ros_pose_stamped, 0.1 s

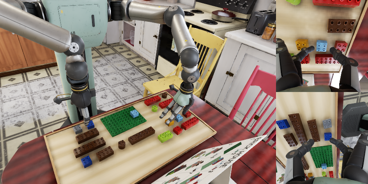R 493 -146 862, 0 -1 -100, -100 6 0, 43, tips 0 -32 145, 23 102 130, 0 30 147, -23 102 130. L 645 285 806, 0 2 -100, 3 100 2, 43, tips 0 31 144, 23 -101 131, 0 -29 146, -23 -101 131. Base. Camera 1050 -279 1411, -65 47 -60, 55 83 7
right_pose: {position: {x: 0.4930, y: -0.1461, z: 0.8624}, orientation: {x: 0.685, y: -0.728, z: 0.002, w: 0.003}}
right_gripper: {position: 0.0435}
right_thumb: {thumb_x: 0.0000, thumb_y: -0.0316, thumb_z: 0.1447}
right_index: {index_x: 0.0230, index_y: 0.1019, index_z: 0.1299}
right_middle: {middle_x: 0.0000, middle_y: 0.0296, middle_z: 0.1468}
right_ring: {ring_x: -0.0230, ring_y: 0.1019, ring_z: 0.1298}
left_pose: {position: {x: 0.6453, y: 0.2848, z: 0.8059}, orientation: {x: -0.016, y: -1.000, z: -0.010, w: 0.001}}
left_gripper: {position: 0.0428}
left_thumb: {thumb_x: 0.0000, thumb_y: 0.0315, thumb_z: 0.1444}
left_index: {index_x: 0.0230, index_y: -0.1007, index_z: 0.1309}
left_middle: {middle_x: 0.0000, middle_y: -0.0291, middle_z: 0.1465}
left_ring: {ring_x: -0.0230, ring_y: -0.1007, ring_z: 0.1309}
base: {forward: 0.0000, left: 0.0000, turn_left: 0.000}

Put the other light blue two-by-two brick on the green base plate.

right_pose: {position: {x: 0.4931, y: -0.1461, z: 0.8623}, orientation: {x: 0.685, y: -0.728, z: 0.002, w: 0.003}}
right_thumb: {thumb_x: 0.0000, thumb_y: -0.0318, thumb_z: 0.1447}
right_index: {index_x: 0.0230, index_y: 0.1034, index_z: 0.1293}
right_middle: {middle_x: 0.0000, middle_y: 0.0287, middle_z: 0.1465}
right_ring: {ring_x: -0.0230, ring_y: 0.1034, ring_z: 0.1292}
left_pose: {position: {x: 0.6454, y: 0.2855, z: 0.7940}, orientation: {x: -0.016, y: -1.000, z: -0.010, w: 0.001}}
left_gripper: {position: 0.0432}
left_index: {index_x: 0.0230, index_y: -0.1037, index_z: 0.1280}
left_middle: {middle_x: 0.0000, middle_y: -0.0297, middle_z: 0.1457}
left_ring: {ring_x: -0.0230, ring_y: -0.1037, ring_z: 0.1280}
base: {forward: 0.0000, left: 0.0001, turn_left: 0.000}
